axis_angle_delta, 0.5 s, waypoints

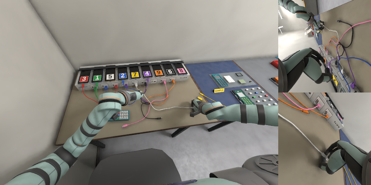R 377 -406 759, -2 -10 -99, 97 -26 0, 2, tips 15 32 90, 15 55 90, 6 37 62. L 455 -40 894, 75 0 -66, 1 100 1, 12, tips 15 -22 90, 15 -56 91, 5 -37 63. Base. Head -9 46. Camera 150 -13 1331, 57 -10 -81, -15 -99 2

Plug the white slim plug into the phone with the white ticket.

right position: 0.0 0.0 -0.1; rotation: 0.07 0.99 0.12 0.3; gripper: 0.0; thumb: 0.1 0.4 -0.3; index: 0.1 -0.7 -0.2; middle: 0.0 0.0 -0.5
left position: 0.1 0.0 0.0; gripper: 1.2; thumb: 0.0 0.0 0.0; index: 0.0 0.0 0.0; middle: 0.0 0.0 0.0
base: 0.0 0.0 0.0
